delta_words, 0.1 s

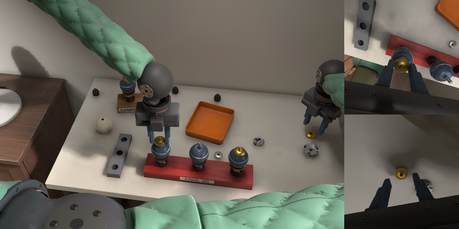R 433 867 787, 0 100 0, 58 0 -82, 46. L -53 766 658, 0 100 0, 100 0 -5, 31. Base. Camera 913, -2 71 70, 100 2 0

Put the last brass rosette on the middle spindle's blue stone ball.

R left 1 down 24 L down 8 close 10
